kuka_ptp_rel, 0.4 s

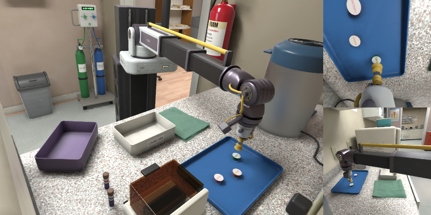R joints -3 90 221 170 0 -91 70, 918 47 947, 0 0 -100, -92 -39 0, 40. Torso joints 632. Camera 1282 -374 1350, -80 34 -49, 36 93 6

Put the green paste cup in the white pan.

PTP_REL {A1 0.00, A2 -0.71, A3 0.5, A4 0.6, A5 0.00, A6 0.70, A7 0.00}
